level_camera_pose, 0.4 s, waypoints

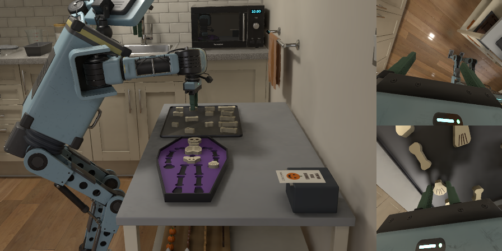R 10 531 1908, 1 100 -1, -31 -1 -95, 33. L -276 234 2311, 0 100 0, 32 0 -95, 110. Base. Camera 555, -1 31 95, 100 3 0
R503633727501600499469499405033 L431558828500600500532500405110 B500500500

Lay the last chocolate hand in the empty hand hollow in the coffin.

R502626725500600500469500405029
